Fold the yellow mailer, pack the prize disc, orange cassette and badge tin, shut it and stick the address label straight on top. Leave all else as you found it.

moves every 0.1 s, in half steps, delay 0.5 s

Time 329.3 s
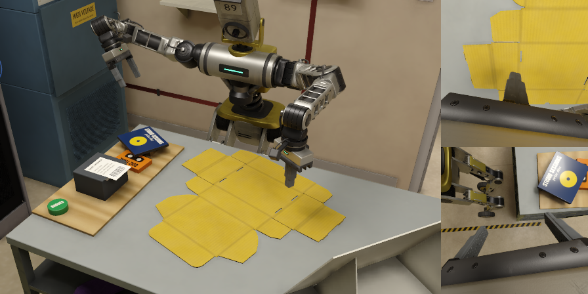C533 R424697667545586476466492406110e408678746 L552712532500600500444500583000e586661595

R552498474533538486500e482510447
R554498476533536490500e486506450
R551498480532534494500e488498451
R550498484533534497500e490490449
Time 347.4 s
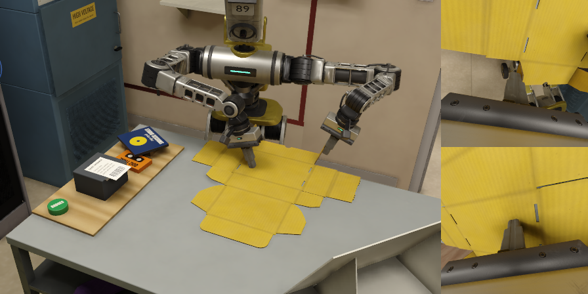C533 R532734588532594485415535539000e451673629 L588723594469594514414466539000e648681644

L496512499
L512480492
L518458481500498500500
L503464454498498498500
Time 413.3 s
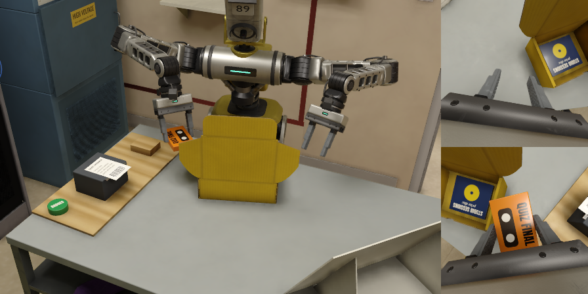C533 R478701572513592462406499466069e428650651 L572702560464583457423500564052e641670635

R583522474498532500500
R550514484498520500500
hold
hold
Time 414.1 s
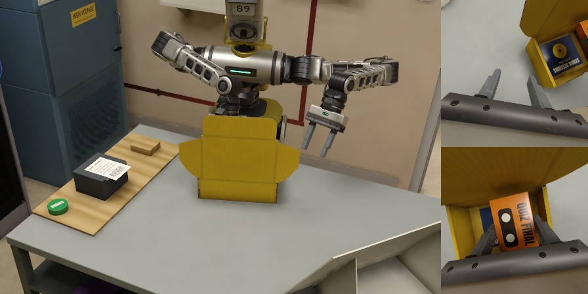C533 R509710562497591459400500507069e461650636 L572702560464583457423500564052e641670635

R506574501
R500560500500500500500
R500540500 L500500500
R500522500
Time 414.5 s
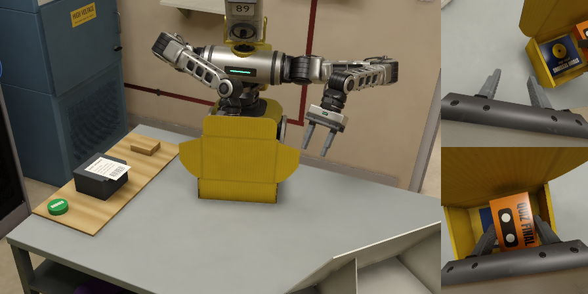C533 R511714562497591459400500509069e461651635 L572702560464583457423500564052e641670635

R500510502500500500511
hold
hold
hold
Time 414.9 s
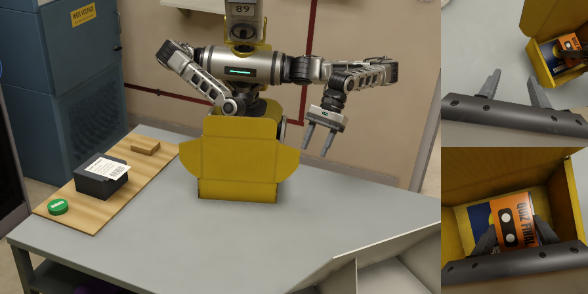C533 R512729562496591460401500510069e465656632 L572702560464583457423500564052e641670635

hold
hold
R500456498 L495500536502498498500
R498414500 L488500571
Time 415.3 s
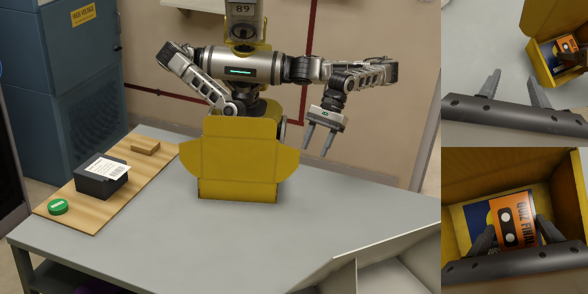C533 R512731562496591460401500510080e465657632 L572702560464583457423500564052e641670635

R486400507 L487498585502498498500e520508531
R471414514 L487500583505498497500e517502528
R442448525500502500500 L485500583505498497500
R419480536 L485500583505498497500
R408496540502504500500 L485500583505498497500
R408498540 L486500577505498497500
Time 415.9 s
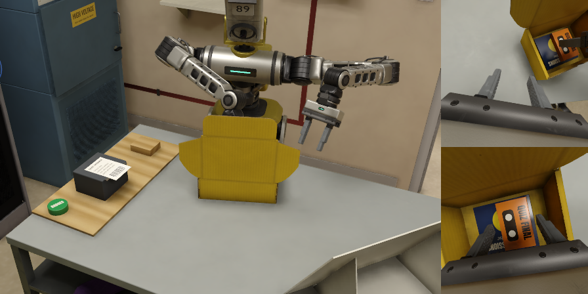C533 R511719562496591459401500510080e464654633 L571702570465583457422500563052e643672638

R408500542500502500500 L492502547
R408500542500502500500e428492555 L497500516
R408500540
R408500540502504500500
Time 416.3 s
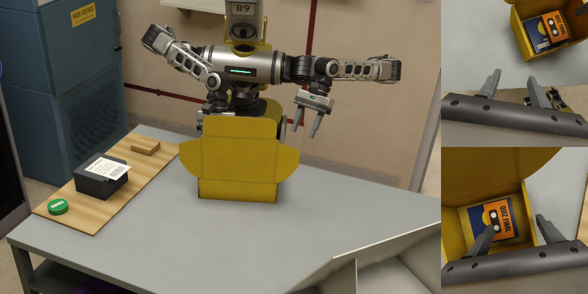C533 R497709568495591459401500511080e453646640 L568702588468585459421500562052e646673643

R406500542
R408500542
R408500542500502502500e432536564
R408500540500504502500e436544564
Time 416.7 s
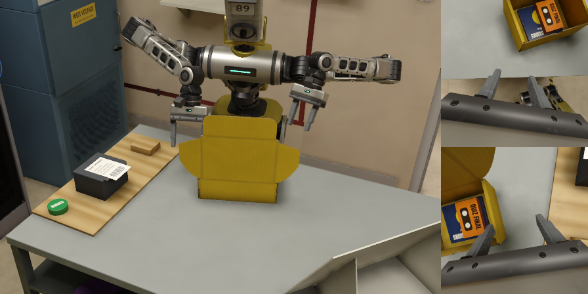C533 R477709577495591459401500513080e435644651 L566702596469586460421500561052e647674645

R408502540500504500500e440552563
R408500540500506500500e448550565 L500500500
R406500542500514500500e460544563
R406498542500520502500e468548559
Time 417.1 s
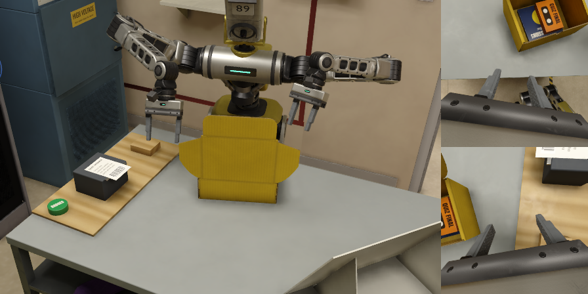C533 R454709587494591459401500515080e416649668 L566702596469586460421500561052e647674645

R406500542500524502500e472550556
R406500542500528502500e479542555
R406500542498528502500e485536552
R406500542497528504500
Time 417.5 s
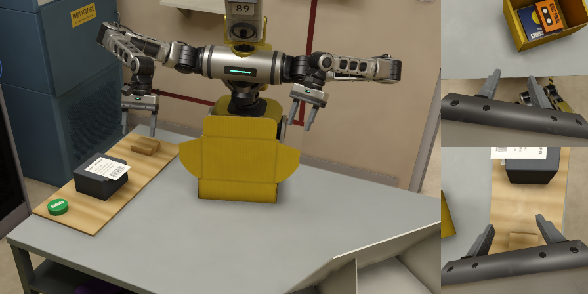C533 R436709595492591459402500519080e407657679 L566702596469586460421500561052e647674645

R404500542497528504500
R404498542498528502500
R406498542500528502500
R406500542500528502497
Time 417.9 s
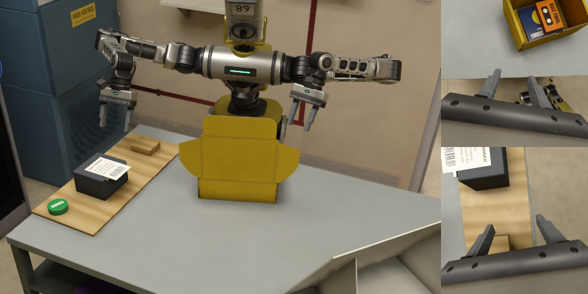C533 R413709606483590461408500539080e400670695 L566702596469586460421500561052e647674645

R406500542498528502500
R412500539498526502500
R446500526500516502500
hold
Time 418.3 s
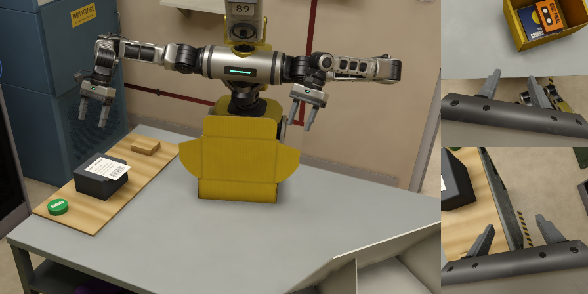C533 R394708614475589463417500556080e398676703 L566702596469586460421500561052e647674645

hold
hold
hold
hold
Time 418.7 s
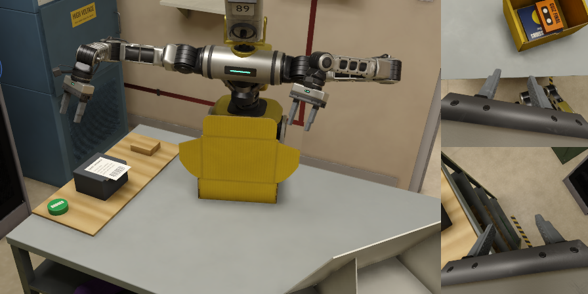C533 R375709623467589468429500571077e398682708 L566702596469586460421500561052e647674645

B500500503
B500500513
B500500526
R500500498 L502500500 B500500540
R500500498 B500500551
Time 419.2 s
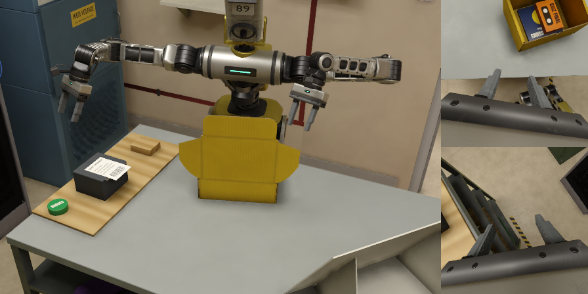C533 R374708623467589468430499571077e398683709 L566702596469586460421500561052e647674645

R502500498 L502500500 B500500561
B500500568
R502498498 B500500572
B500500573
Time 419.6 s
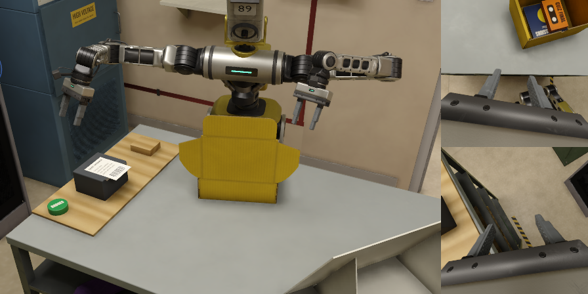C533 R379708615468589466426499567077e398683704 L572702598471586459418500557052e649674649

B500500572
B500500568
B500500562
R498500500 B500500553
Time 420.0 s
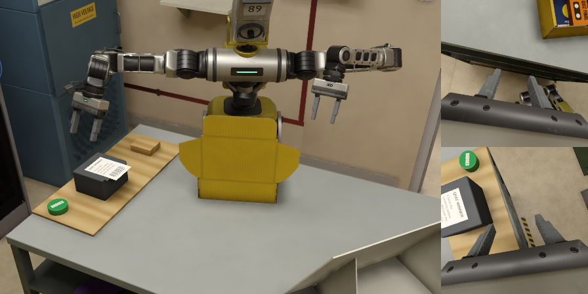C533 R398709587475589461415499552077e399682680 L590702608480586454408500540052e656674672

B500500542
B500500529
R498500502 B500500516
R495500503 L498500498
